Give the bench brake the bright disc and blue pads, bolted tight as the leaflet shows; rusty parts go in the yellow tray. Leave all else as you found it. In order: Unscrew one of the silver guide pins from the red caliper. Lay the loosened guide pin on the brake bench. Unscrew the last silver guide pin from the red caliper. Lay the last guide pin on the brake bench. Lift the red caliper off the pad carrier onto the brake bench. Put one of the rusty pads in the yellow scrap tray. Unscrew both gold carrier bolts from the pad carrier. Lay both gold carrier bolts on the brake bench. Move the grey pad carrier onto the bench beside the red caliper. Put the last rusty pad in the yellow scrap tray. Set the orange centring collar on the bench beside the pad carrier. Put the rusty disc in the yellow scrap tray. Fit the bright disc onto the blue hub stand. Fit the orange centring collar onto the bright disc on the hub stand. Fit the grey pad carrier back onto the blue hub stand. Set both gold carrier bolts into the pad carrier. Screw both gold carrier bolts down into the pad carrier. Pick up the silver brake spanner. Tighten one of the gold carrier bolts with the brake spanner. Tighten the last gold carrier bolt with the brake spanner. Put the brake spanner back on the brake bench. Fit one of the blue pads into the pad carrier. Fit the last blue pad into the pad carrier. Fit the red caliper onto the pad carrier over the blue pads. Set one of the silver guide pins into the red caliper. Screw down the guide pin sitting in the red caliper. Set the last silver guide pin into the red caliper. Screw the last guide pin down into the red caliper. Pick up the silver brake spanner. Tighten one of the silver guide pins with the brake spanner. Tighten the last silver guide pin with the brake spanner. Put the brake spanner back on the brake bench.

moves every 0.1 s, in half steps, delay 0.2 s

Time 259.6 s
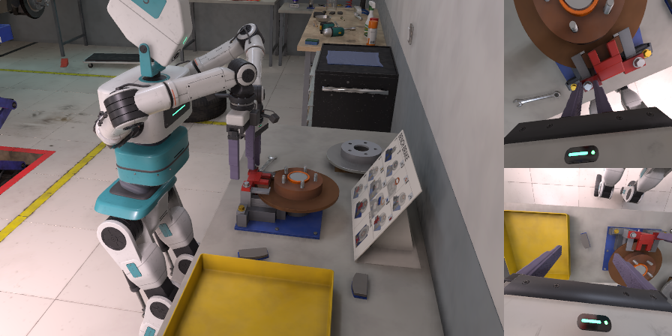C528 R492655544500600500529500596128e425599512 L500697624500600500443500418026e498600693

L500500500500612500500
L500500500500610500500e510522506
L500500500500610500500
L500500500500610500500
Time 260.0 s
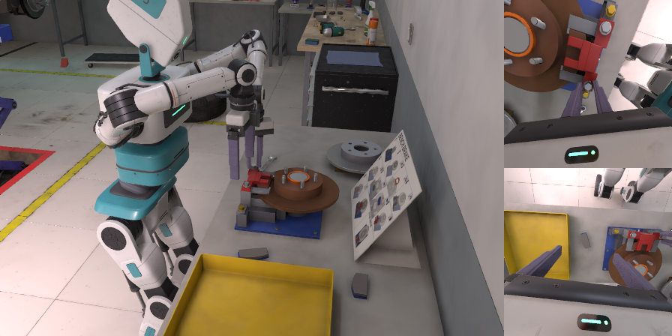C528 R492655544500600500529500596128e425599512 L500697624500600500403500478026e501606696

L500502500500610500500e507520505
L500500500500612500500
L500500500500612500500
L500500500500610500500
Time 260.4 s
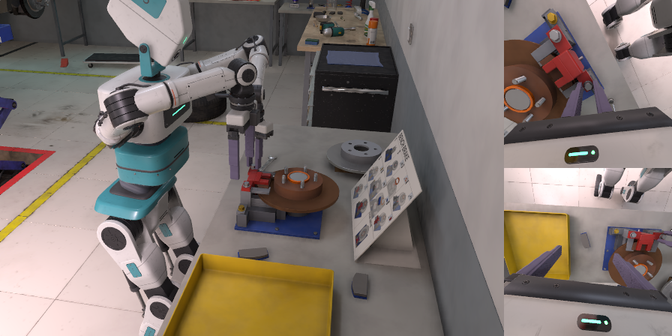C528 R492655544500600500529500596128e425599512 L500697624500600500424500565026e503610697

L500500500502610499500e504514500
L500500500502612499500
L500500500500604500474
L500500500501564502500
